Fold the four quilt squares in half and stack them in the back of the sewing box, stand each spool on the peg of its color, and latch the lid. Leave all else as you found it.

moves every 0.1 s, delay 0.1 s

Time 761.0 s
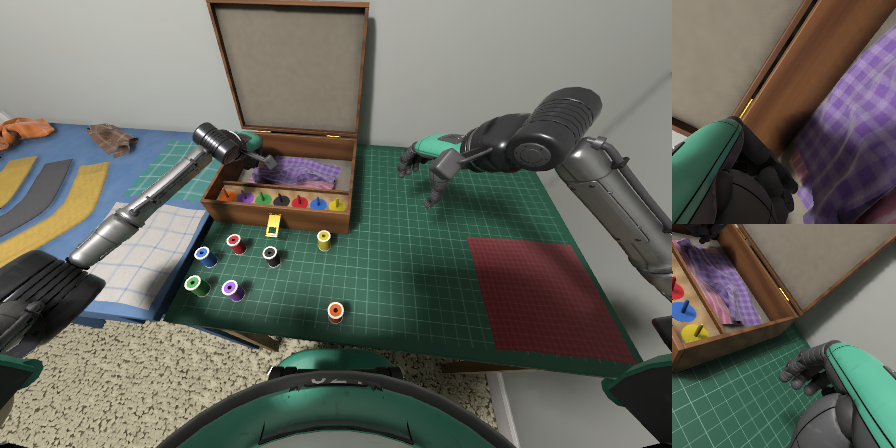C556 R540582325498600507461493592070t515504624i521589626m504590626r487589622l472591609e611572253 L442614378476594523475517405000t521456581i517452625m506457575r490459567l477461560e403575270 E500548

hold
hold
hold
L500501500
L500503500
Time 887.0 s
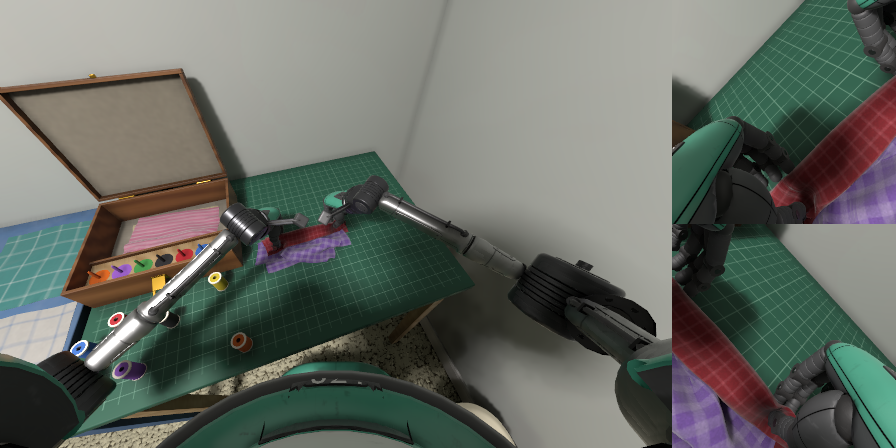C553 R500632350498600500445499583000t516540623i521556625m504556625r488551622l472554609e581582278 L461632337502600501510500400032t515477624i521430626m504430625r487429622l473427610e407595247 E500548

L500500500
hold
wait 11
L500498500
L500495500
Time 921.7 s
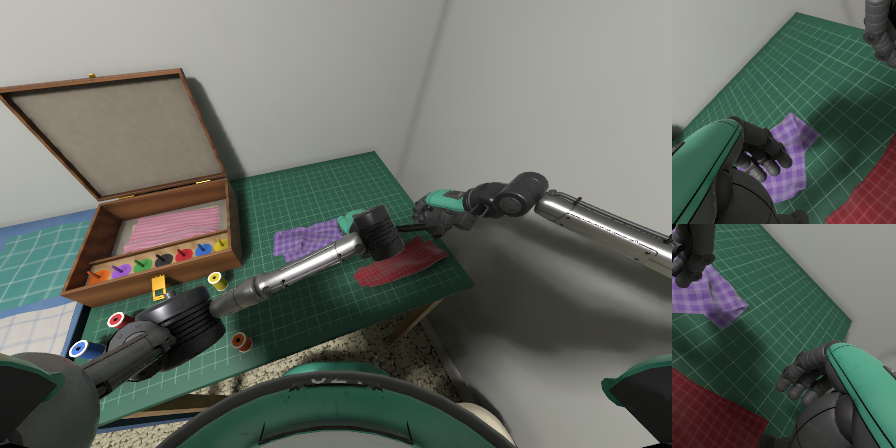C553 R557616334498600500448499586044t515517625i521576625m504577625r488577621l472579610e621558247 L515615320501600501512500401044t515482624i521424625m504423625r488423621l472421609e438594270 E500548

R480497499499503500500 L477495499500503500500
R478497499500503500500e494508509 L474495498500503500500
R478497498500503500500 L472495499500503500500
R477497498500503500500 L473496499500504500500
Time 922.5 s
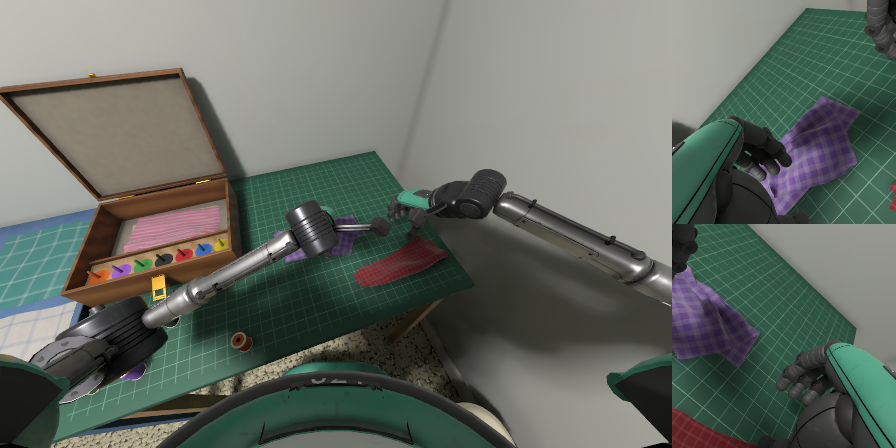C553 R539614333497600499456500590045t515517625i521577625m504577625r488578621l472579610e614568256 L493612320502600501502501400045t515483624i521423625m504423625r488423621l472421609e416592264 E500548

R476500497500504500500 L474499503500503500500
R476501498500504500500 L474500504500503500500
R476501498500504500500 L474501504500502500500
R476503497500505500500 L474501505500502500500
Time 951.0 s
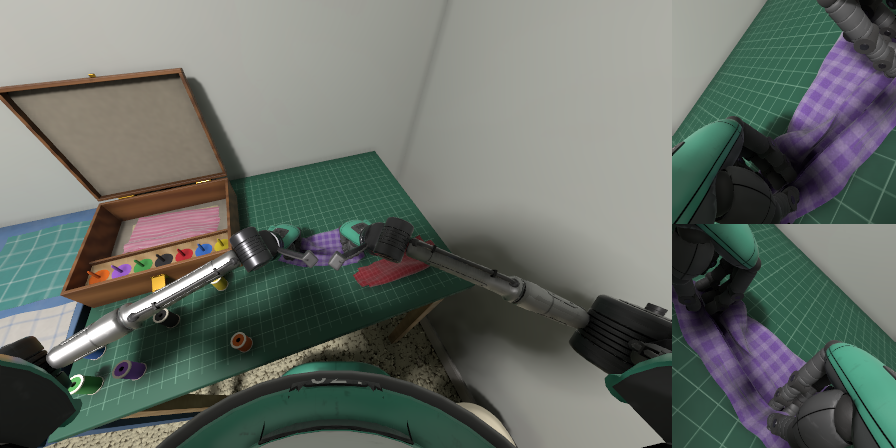C553 R509631325497600501456498590000t515538625i521552626m504550625r488547622l472549609e597584262 L472636326499600503477502403002t515459622i520442625m505442625r487445622l473443609e397587250 E500548

Lm500501500r500501500
L500500499i500502500l500501500
Lr500501500
Lt500498500m500501500
L499501500i500503499l500501500
Lm500502499r500501500
Lt501497499m500502500l500501500
Lr500501500l500501500
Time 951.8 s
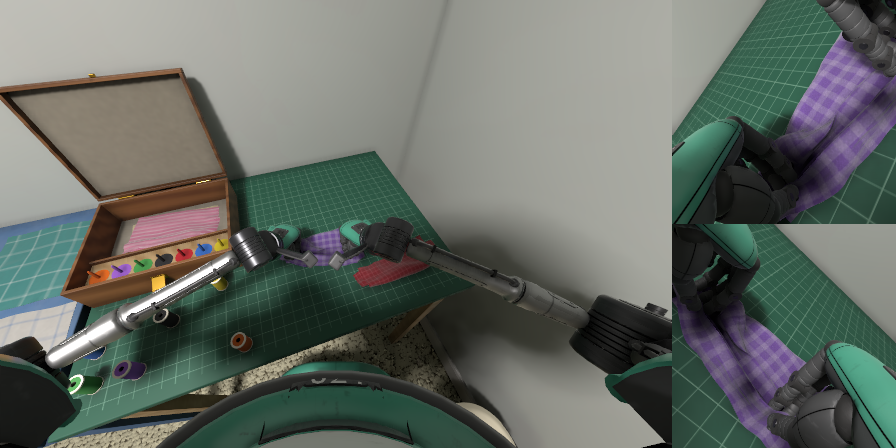C553 R509631325497600502456498590000t515538625i521552626m504550625r488547622l472549609e597584262 L472636326499600502477502403000t515458623i521443625m505444625r487448622l472446609e397586250 E500548

hold
Lr500501500
hold
Li500503499
L500499500
R500499500 L500497500
R501498501500501500500 L500494500
R501496502 L499491500500499500500t500497499
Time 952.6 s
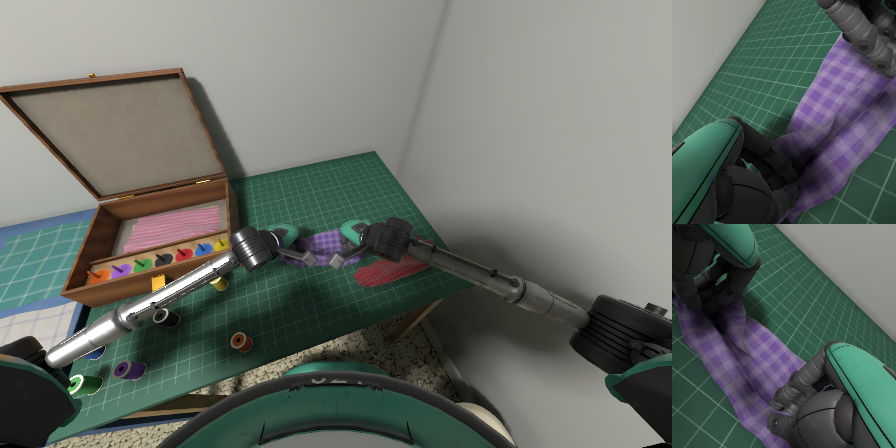C553 R509631325497600501457498590000t515538625i521552626m504550625r488547622l472549609e597584262 L472635326499600502477502403000t516457623i521443625m505445625r487448622l472446609e397586250 E500548

R501495502499501500500 L499489500500498499500
R501495502499502500500 L499487500
R501494502 L499486500500499499500
R501494502500501500500 L499487501500498499500
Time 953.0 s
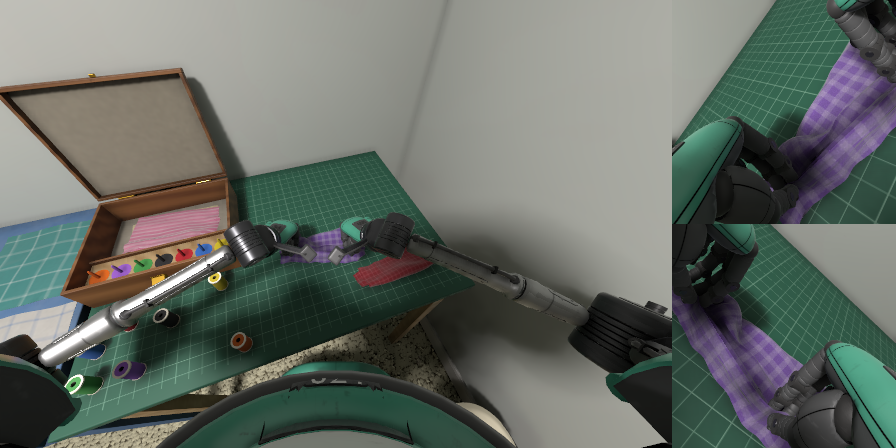C553 R510629326497600501459498591000t515538625i521552626m504550625r488547622l472549609e596584263 L472630326500600502479502402000t515457623i521443625m505445625r487448622l472446609e396586250 E500548

R501493503501502500500 L499487501501499500500
R501493503501502501500 L499487501
R500492503501501501500 L498488502501500501500
R500491503501501500500 L498488503502499501500
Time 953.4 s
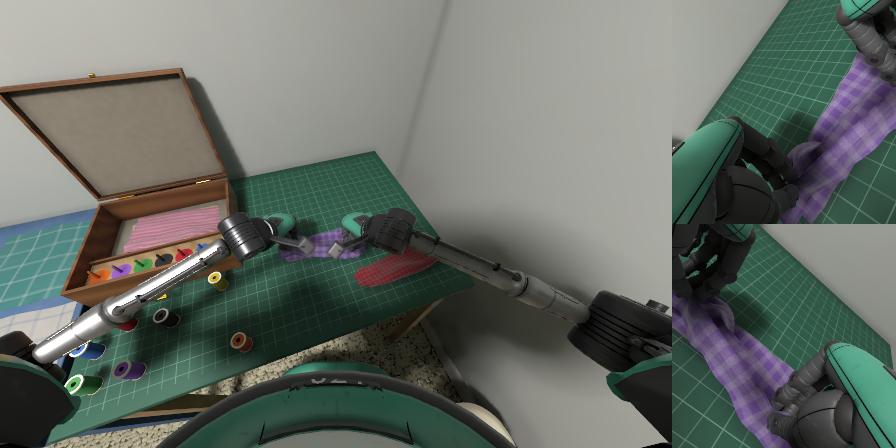C553 R510626327496600502461497592000t515538625i521552626m504550625r488547622l472549609e596583264 L471624327500600504480504402000t516457623i521443625m505445625r487448622l472446609e396584251 E500548

R499490504502501500500 L497488503
R499490505502501501500 L497488503501500500500
R499489505501501501500 L497488504502500500500
R499489505501502500500 L496488505
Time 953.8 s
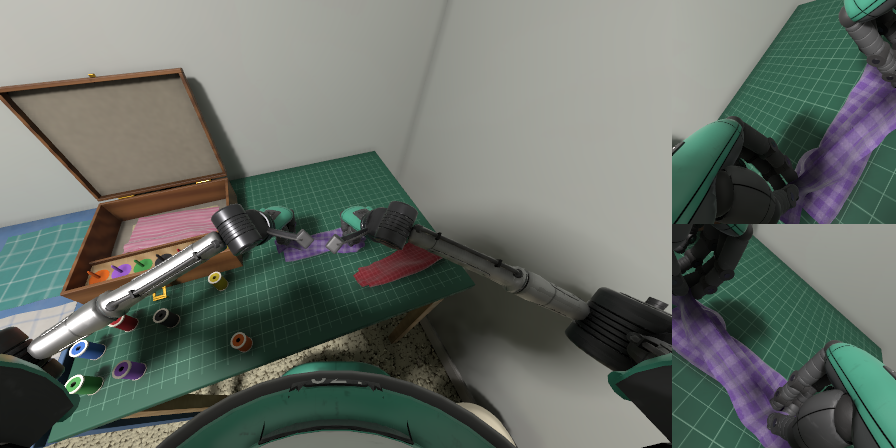C553 R509621329495600504462494592000t515538625i521552626m504550625r488547622l472549609e596583265 L470619328500600506481506402000t516457623i521443625m505445625r487448622l472446609e395583252 E500548

R499488506502502500500 L496488506501500501500
R498487506 L496488506501499501500
R498487507501501501500 L496488506502499501500
R498486507501501501500 L495488506
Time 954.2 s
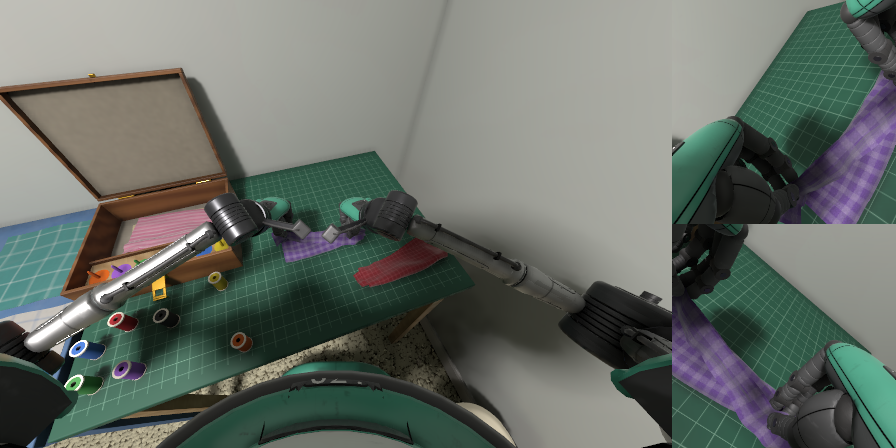C553 R508616332495600507464492593000t515539625i521552626m504550625r488547622l472549609e594582267 L469614331498600508482508402000t516458623i521443625m505445625r487448622l472446609e395582254 E500548

R498486507502501500500 L495490506501500501500
R498488506502501500500 L496491506
R498491505 L497492506501500500500
R499493504500501500500 L497495504
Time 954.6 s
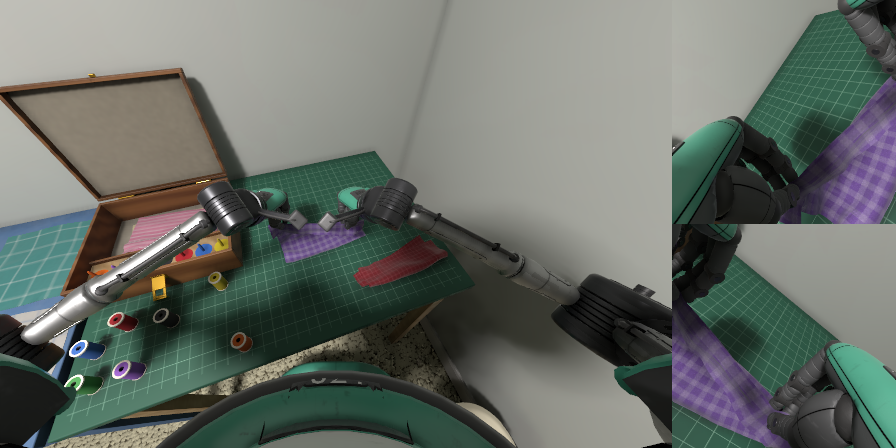C553 R507611335494599509466490593000t515539625i521552626m504550625r488547622l472549609e593582269 L467610333498599510482509402000t516458623i521443625m505445625r487448622l472446609e395581256 E500548

R500495503 L498497502
L499499501
hold
hold
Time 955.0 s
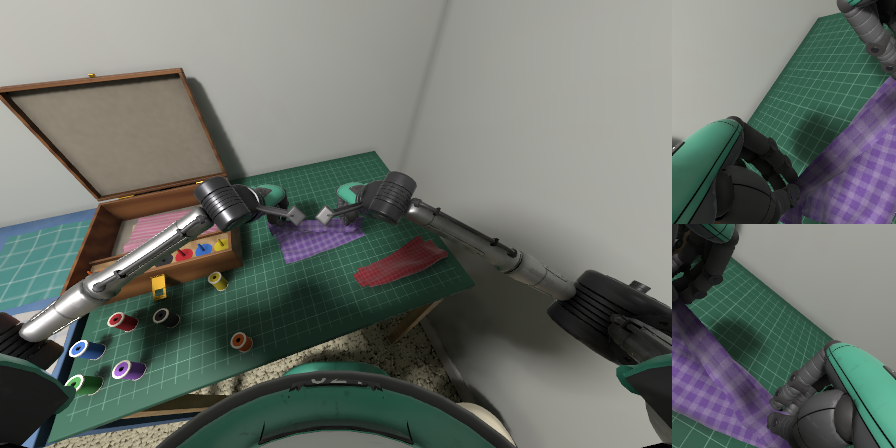C553 R506609336494599509466490594000t515539625i521552626m504550625r488547622l472549609e592581270 L467609334498599510482509402000t516458623i521443625m505445625r487448622l472446609e395581256 E500548

hold
hold
hold
hold
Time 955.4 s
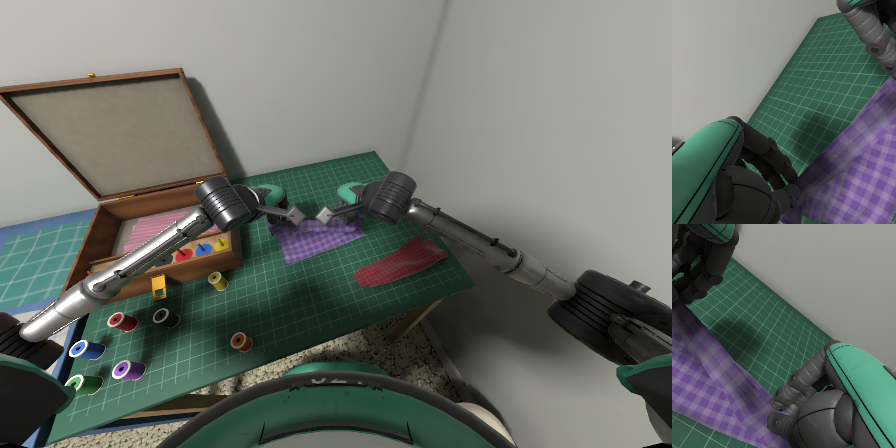C553 R506609336494599509466490594000t515539625i521552626m504550625r488547622l472549609e592581270 L467609334498599510482509402000t516458623i521443625m505445625r487448622l472446609e395581256 E500548

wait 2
R501498500501500500500 L499497500501500500500
R500494500 L499494500502500500500
R500490500502501499500 L499490501502500500500
R499486501503501499500 L499486502502501499500
R498484502504501499500 L498483502503501499500
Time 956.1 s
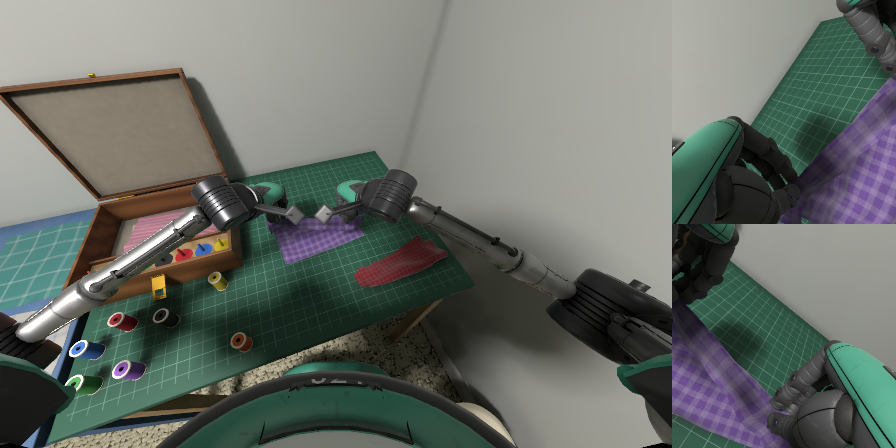C553 R506606336495599511467488594000t515539625i521552626m504550625r488547622l472549609e592581271 L466606334498599512481512402000t516458623i521443625m505445625r487448622l472446609e394580256 E500548

R497482502504501499500e498494508 L497481503503501499500i500504499e494491502
R497482502503501498500 L497481503503502499500
R497482503503501499500 L498482504503502499500
R496483503503501499500 L497483504503501499500
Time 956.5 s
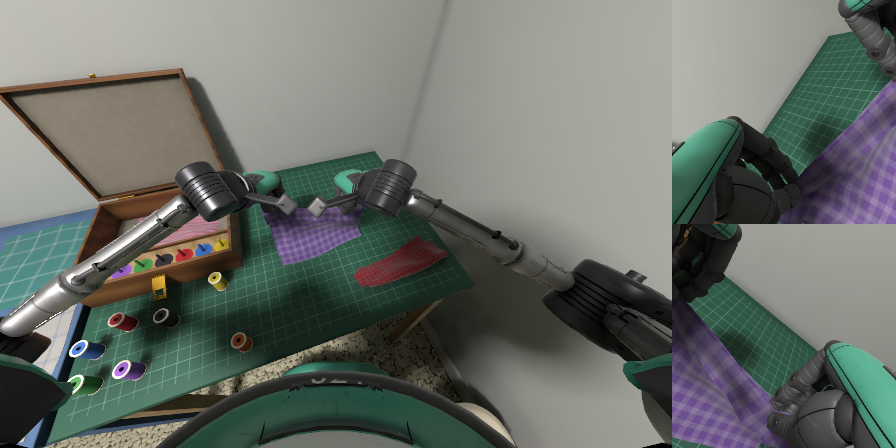C553 R505599337497599516468484593000t515539625i521552626m504550625r488547622l472549609e590579275 L466598336500599517479517404000t516458623i521443625m505445625r487448622l472446609e392577257 E500548

R496483504503501500500 L497483504503501499500l500501500
R496483504503500500500 L497483505502501500500
R496483505502501500500 L496483506502501500500
R495483505502501500500 L496483506502501500500
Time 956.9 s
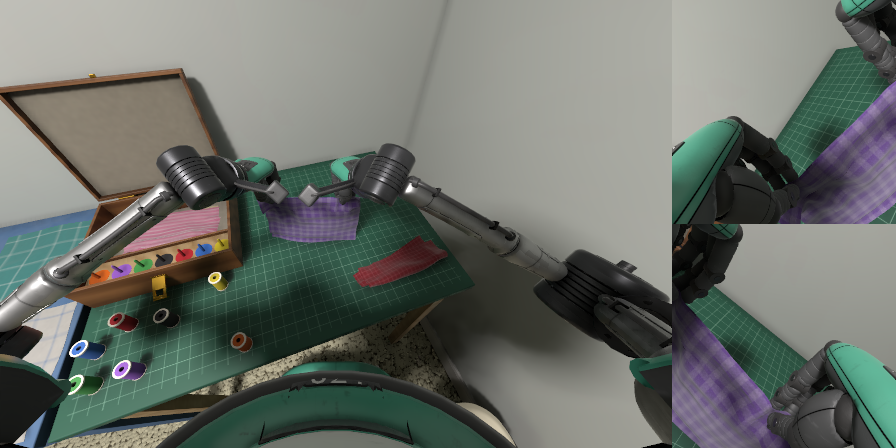C553 R503591339498598521469479593000t515539625i521552626m504550625r488547622l472549609e587577278 L464590338501598521478520405000t516458623i521443625m505445625r487448622l472446609e391575259 E500548

R494484505502501500500 L495484507502501500500
R494484506502501500500 L495483507502501500500
R495484507502501500500 L495484507503501500500t500496499
R495484507503501500500 L495484508503501500500
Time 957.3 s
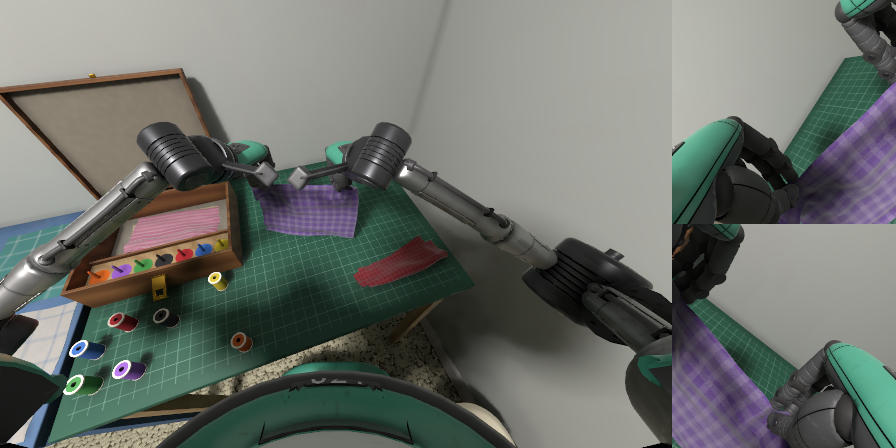C553 R501584342498597524471477593000t515539625i521552626m504550625r488547622l472549609e583576282 L462583341501597524477523406000t516458623i521444625m505445625r487448622l472447609e390573260 E500548

R494485507503501500500 L494484509502501500500
R493485508502501500500 L493485509502501500500m500501499
R493485508502501500500 L493485510502501500500r500501500
R492485508503501500500 L492485510502501500500
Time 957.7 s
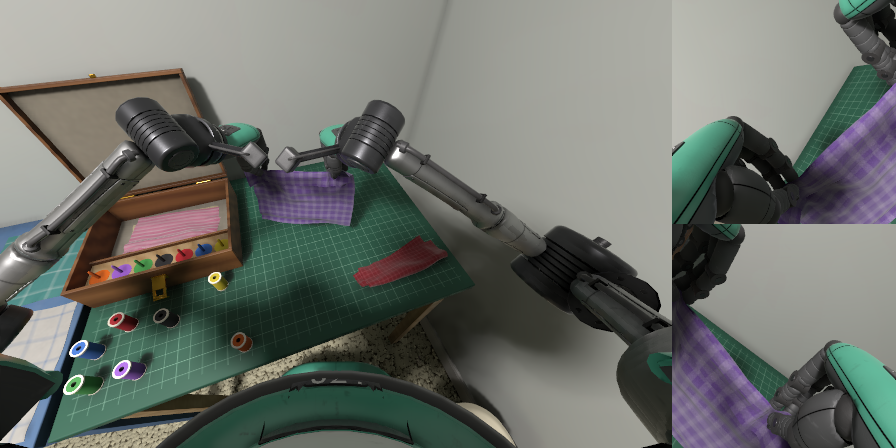C553 R498578345498596527472474592000t515539625i521552626m504550625r488547622l472549609e579573285 L459577346502596527475527407000t516457623i521443625m505445625r487448622l472447609e390570262 E500548

R493485509503501500500 L492485510503501499500
R492485509502501500500 L492485511503501500500
R492486510502501500500 L492485512502501500500
R492486510503501500500e491490509 L491486512502501500500
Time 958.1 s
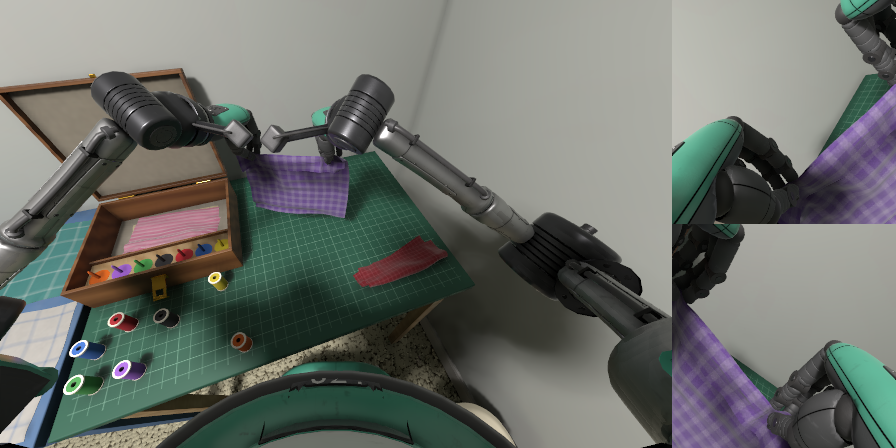C553 R495572349499595530473471592000t515539625i521552626m504550625r488547622l472549609e575571288 L456571350502595530474530408000t516457623i521443625m505445624r487449622l472447609e389569263 E500548

R491486510503501500500 L490487513503501500500
R491486511 L490486513503501500500
R491487511502501500500 L490486513502501500500
R491488511503501500500 L490488513502501500500
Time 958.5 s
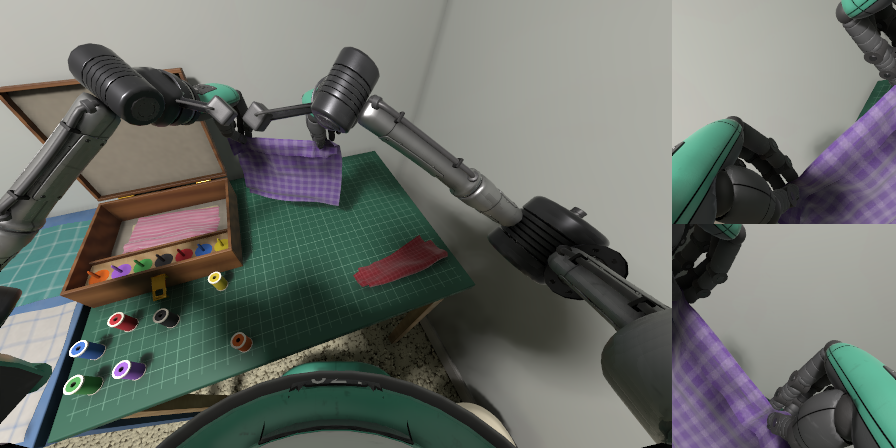C553 R491565354499594533475468591000t515539625i521552626m504550625r488547622l472549609e569566293 L452564356503594534472533410000t516457623i521443625m505445624r487449622l472447609e389566266 E500548

R490488511503501500500 L490488514503501500500
R491489511502501500500 L490489513
R492490510502501500500 L491490512502500500500
R494493508502500500500 L493493509
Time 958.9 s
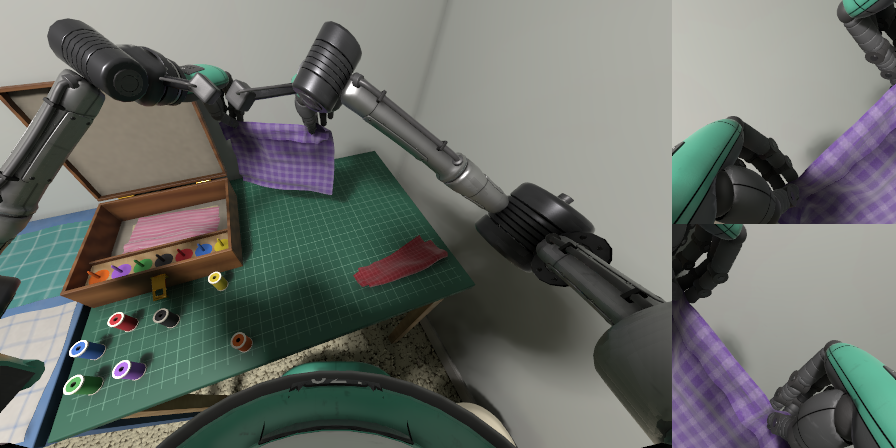C553 R487561359500593536476465591000t515539625i521552626m504550625r488547622l472549609e565563295 L448560362503593536471535411000t516457623i521443625m505445624r487449622l472447609e390565267 E500548

R496495505 L495495506501501500500
R499497502501500500500
L500499501501500500500
hold
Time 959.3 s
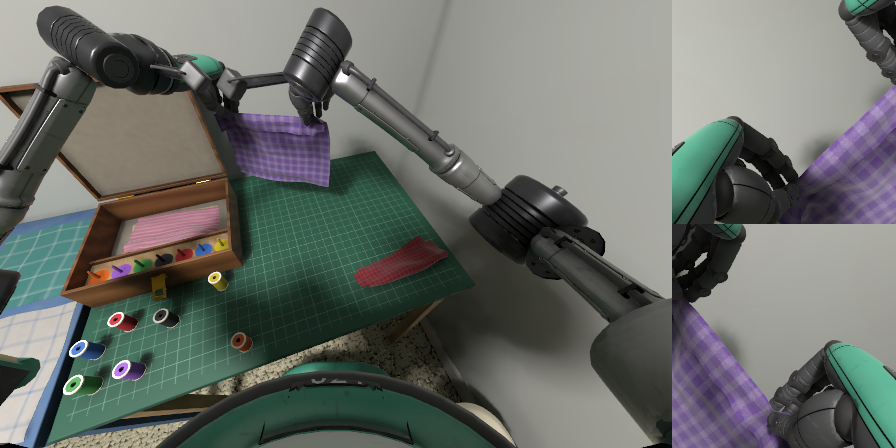C553 R485559362500593538476463590000t515539625i521552626m504550625r488547622l472549609e563562296 L446558365504593537470537412000t516457623i521443625m505445624r487449622l472447609e390564268 E500548

hold
R500500500
hold
L499499499
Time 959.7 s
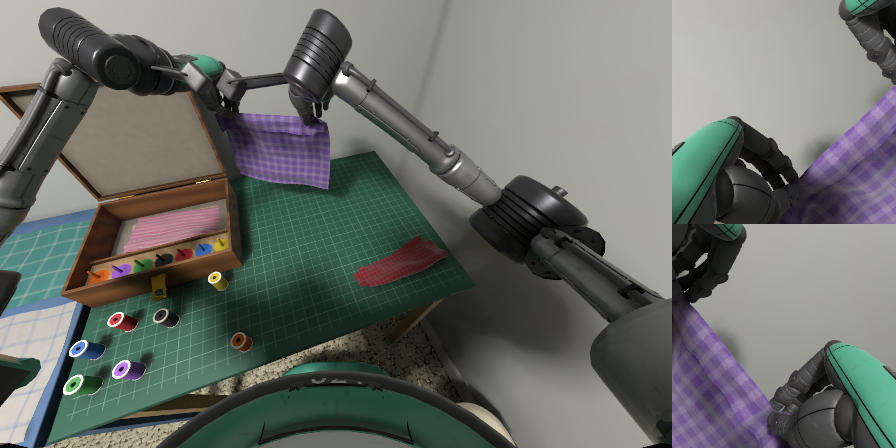C553 R485559362500592538476463590000t515539625i521552626m504550625r488547622l472549609e563562296 L446558365504592538471537412000t516457623i521443625m505445624r487449622l472447609e390564268 E500548

hold
hold
L500500500
hold
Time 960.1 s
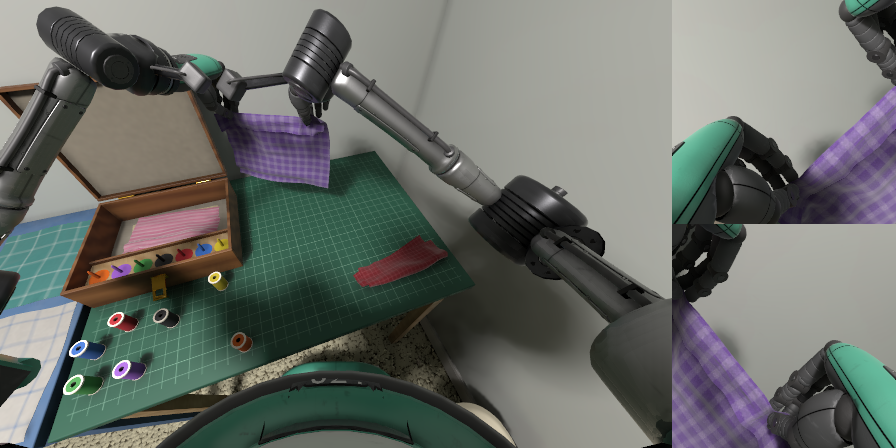C553 R485559362500592538476463590000t515539625i521552626m504550625r488547622l472549609e563562296 L446558365504592538471537412000t516457623i521443625m505445624r487449622l472447609e390564268 E500548

hold
hold
B500501503
B499506514
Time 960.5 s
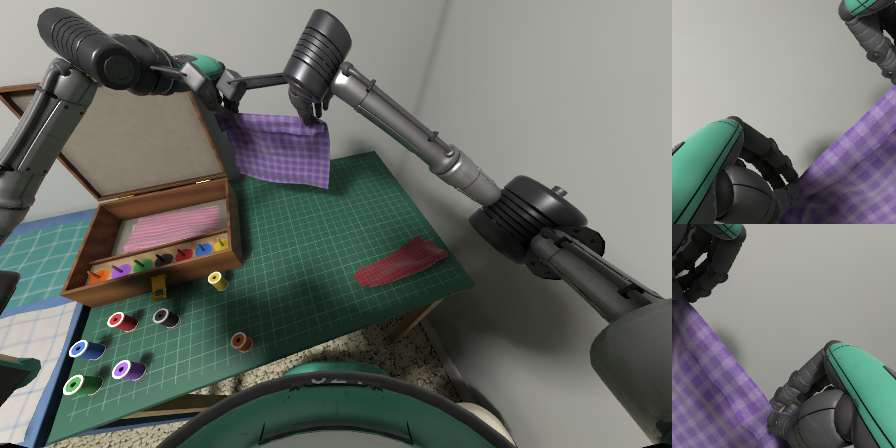C553 R485559362500592538476463590000t515539625i521552626m504550625r488547622l472549609e562562296 L446558365504593538471537412000t516457623i521443625m505445624r487449622l472447609e390564268 E500548

B497512529
B496518544
B495522556
B494526563
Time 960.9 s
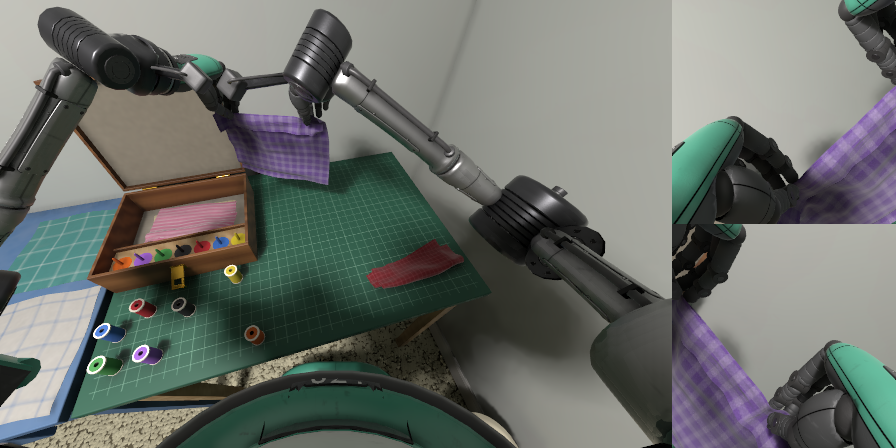C553 R485559362500592538476463590000t515539625i521552626m504550625r488547622l472549609e559562297 L446558365503593538471537412000t516457623i521443625m505445624r487449622l472447609e387564265 E500548

B494527567
B494527567
B494525562
B495521553
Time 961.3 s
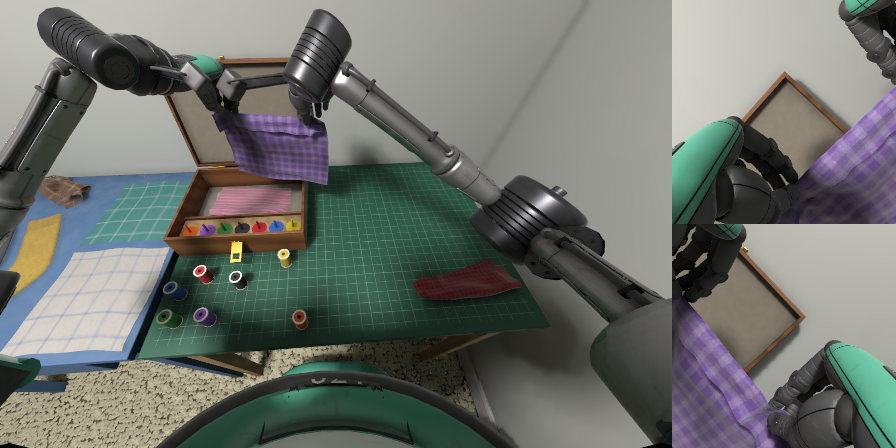C553 R485559362500593538476463590000t515539625i521552626m504550625r488547622l472549609e560562297 L446558365504593538471537412000t516457623i521443625m505445624r487449622l472447609e388564265 E500548

B496516541
B498510525
hold
hold
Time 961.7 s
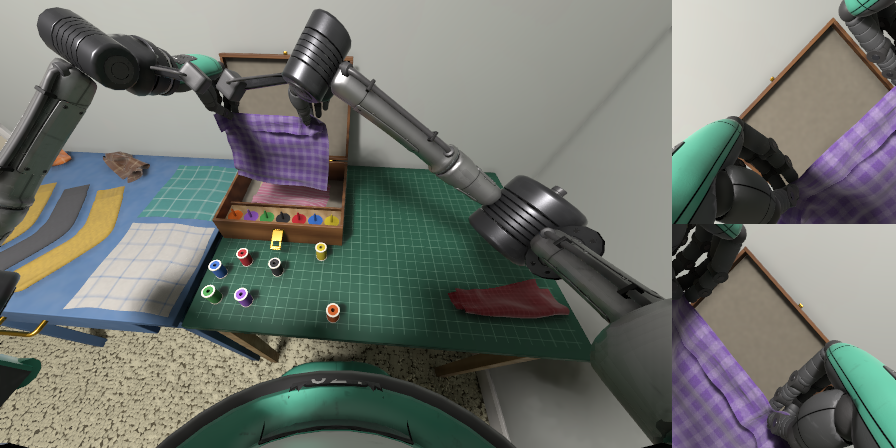C553 R485559362501592538476463590000t515539625i521552626m504550625r488547622l472549609e564562296 L446558365504592538471538412000t516457623i521443625m505445624r487449622l472447609e391564268 E500548

hold
hold
hold
hold
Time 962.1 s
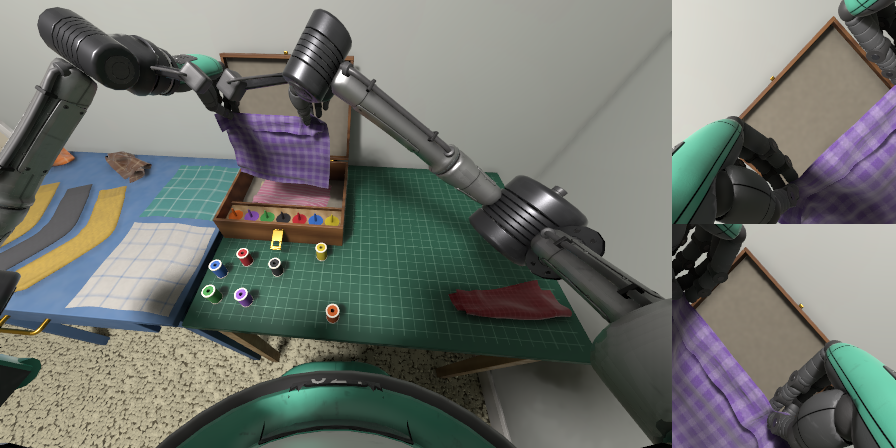C553 R485559362500592538476463590000t515539625i521552626m504550625r488547622l472549609e563562296 L446558365503593538471537412000t516457623i521443625m505445624r487449622l472447609e390564268 E500548

hold
hold
hold
hold
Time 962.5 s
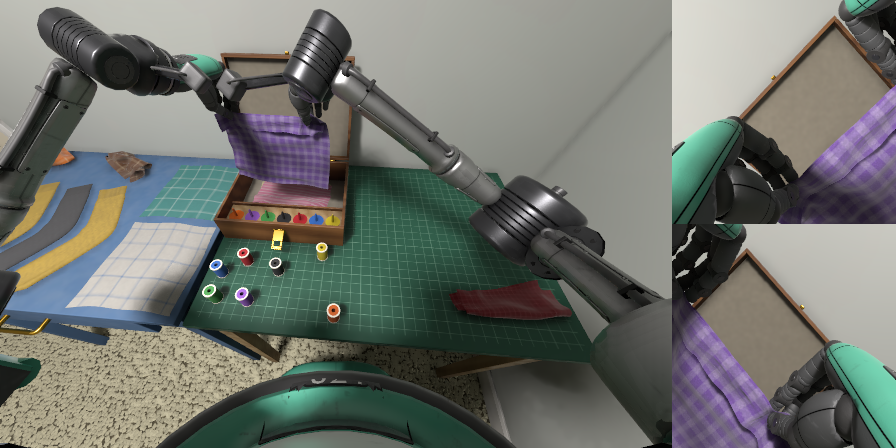C553 R485559362500592538476463590000t515539625i521552626m504550625r488547622l472549609e563562296 L446558365504592538471537412000t516457623i521443625m505445624r487449622l472447609e390564268 E500548

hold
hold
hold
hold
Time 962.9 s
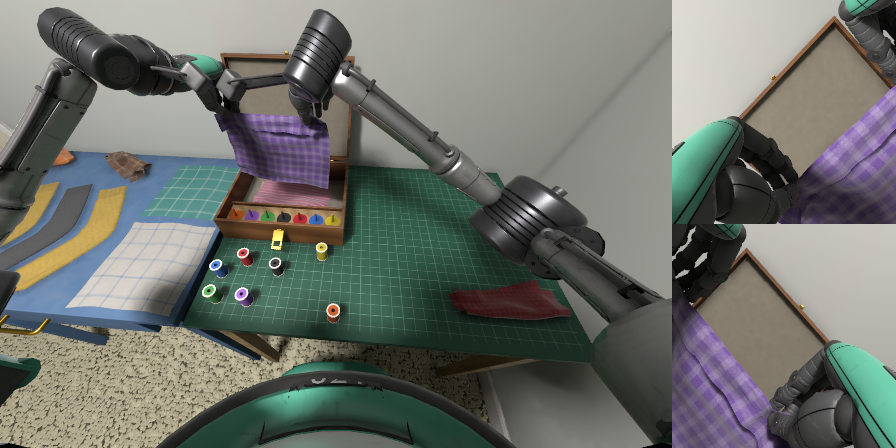C553 R485559362500592538476463590000t515539625i521552626m504550625r488547622l472549609e563562296 L446558365504592538471537412000t516457623i521443625m505445624r487449622l472447609e390564268 E500548

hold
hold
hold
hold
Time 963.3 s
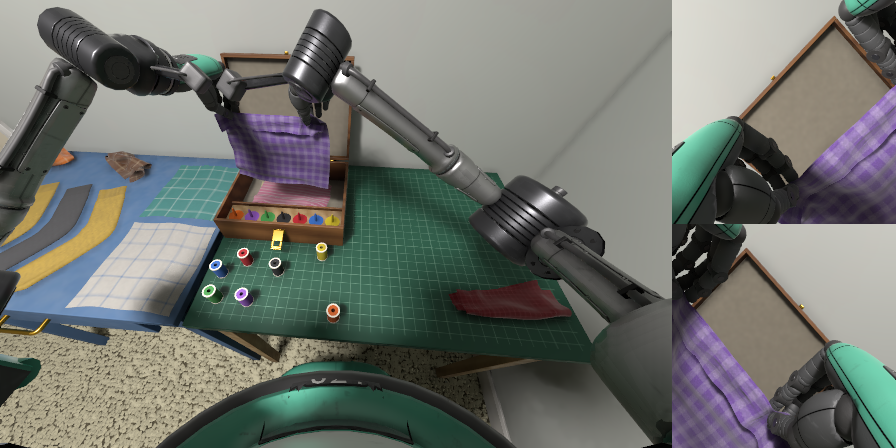C553 R485559362500592538476463590000t515539625i521552626m504550625r488547622l472549609e563562296 L446558365504592538471537412000t516457623i521443625m505445624r487449622l472447609e390564268 E500548

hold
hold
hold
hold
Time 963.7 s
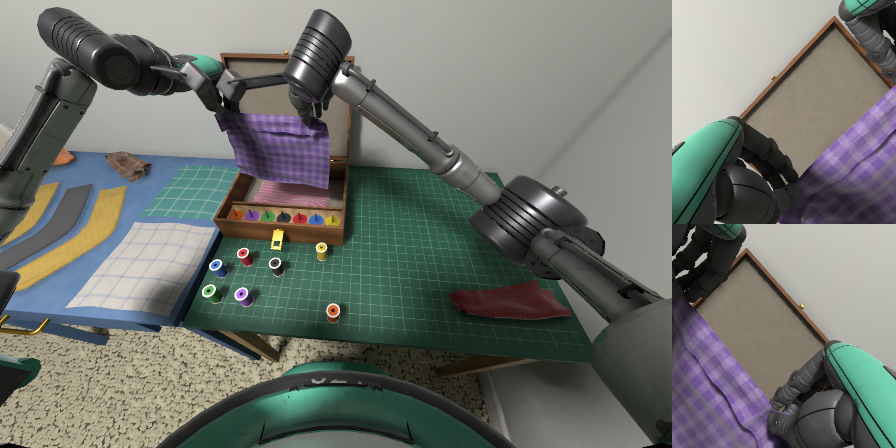C553 R485559362500592538476463590000t515539625i521552626m504550625r488547622l472549609e563562296 L446558365504592538471537412000t516457623i521443625m505445624r487449622l472447609e390564268 E500548

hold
R500500502 L500500502
R500501504 L501501504
R501501507 L501501506
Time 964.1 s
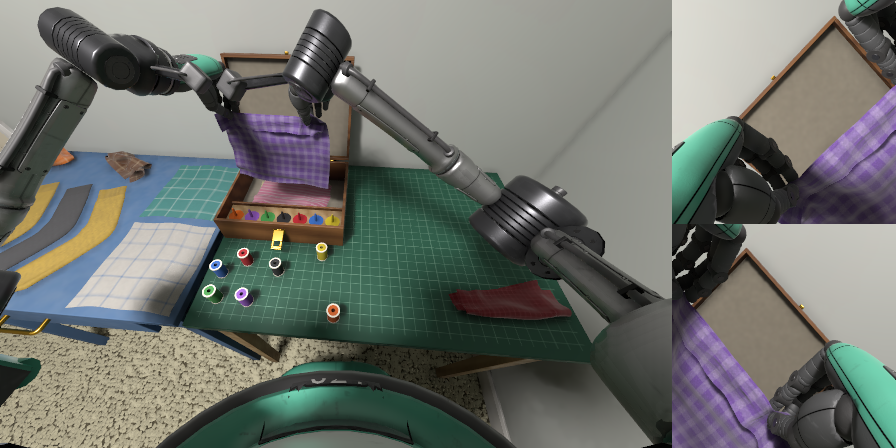C553 R485559362500592538476463590000t515539625i521552626m504550625r488547622l472549609e563562296 L446558366504592538471537412000t516457623i521443625m505445624r487449622l472447609e390564269 E500548

R501502509 L501502508
R501503510 L501503510
R501504511 L501504510
R501505511 L501505510
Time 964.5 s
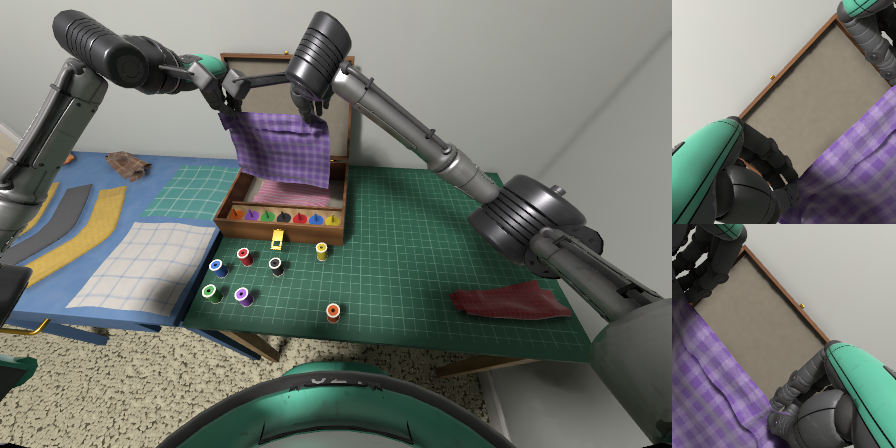C553 R485560366500593538476463590000t515539625i521552626m504550625r488547622l472549609e562562296 L447559369504593538471537412000t516457623i521443625m505445624r487449622l472447609e393565271 E500548

R501505510 L500505509500500500500
R500505509 L500505508
R501506508 L500506507
R501507506 L501507505
